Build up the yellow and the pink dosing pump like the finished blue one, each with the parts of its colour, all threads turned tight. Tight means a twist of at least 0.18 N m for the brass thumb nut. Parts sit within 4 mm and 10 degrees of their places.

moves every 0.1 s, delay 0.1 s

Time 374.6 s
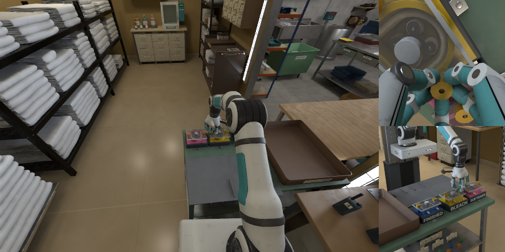C545 R539682426500600499400500509018t500483646i517495646m511513646r490515646l482495646e544571336

R502498500500550500500
R502498500500551500500
R502498500500551500500m485485487l519503489
R502498500500551500500
R502498500500551500500
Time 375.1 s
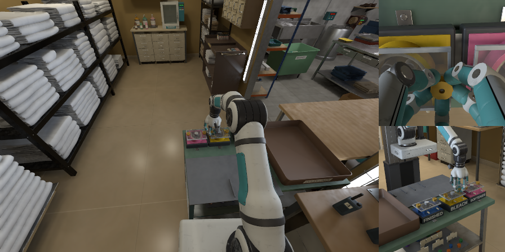C545 R539682426500600500443500582018t500483646i517495646m511513646r490514646l483495645e544571337

R502498499500550500500
R502498499500550500500
R502498499500551499500i481506488m484486487r511484489
R502497499500551499500
R502497499501551500500
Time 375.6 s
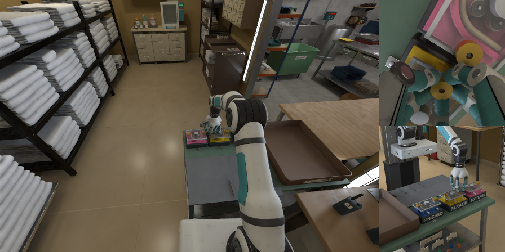C545 R539682426500600499545500589018t500483646i517494646m511513646r490514646l483494646e544571336

R502498499501551500500
R502498499500550500500
R502497499500550500500
R502497499500551500500
R502498499500551500500i482509488m480489487r508482489
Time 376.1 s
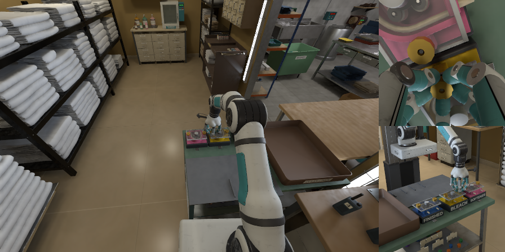C545 R539682426500600500599500514019t500482646i515492646m514511646r493516646l483495645e544571336

R503497499500549500500t500514492i485512489m478491487r504480489l518500490
R503497498500540500500i488515490m476494488r502478489l521496489
R502497498500532500500i490518491r498477490l522492489
R501497498500530500500i491520491r497477490l522491489
R501497498500530500500i491521491r496476490l523490489
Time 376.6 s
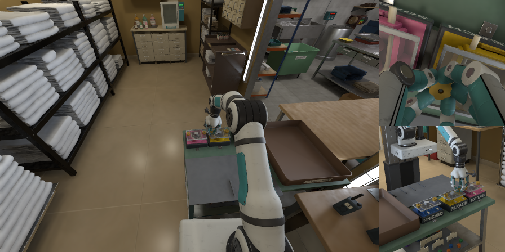C545 R539682426500600499581500441017t500483646i511488644m511511645r497517645l482499645e544572336

R501497498500529500500
R501497498500526499500t501514492i491521490m481491489r496475489l523490488
R501498499500515499500
hold
hold
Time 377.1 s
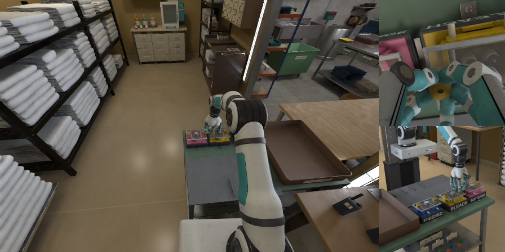C545 R539682427500600499552499415017t500482646i513490645m510512645r496517645l481497646e544572336

hold
Rt501515491i490521490m480492488l524491487
R501497498
hold
hold
Rt500510495i492513494m490492493r499483493l517497492
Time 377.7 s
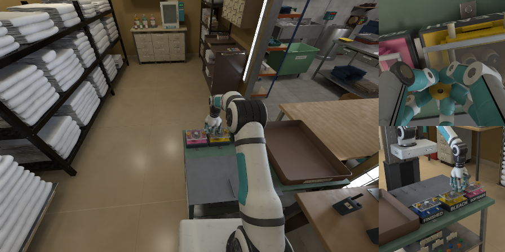C545 R539682426500600499553499415017t500482646i513490645m510512645r496517646l481496646e544571336

Rt500502499i498503499m497498499r499496499l504499499
R501497499t500499500i501500500m500501500r499500500l500499500
R501497499r499500500l499499500
Rt500500499i501501499m499501499r499500499
Rt500500499m500501499r499500499l500499499
Rt500498499i503500499m501503499r497502499l498498499
Rt500497500i503500500m502503500r497502500
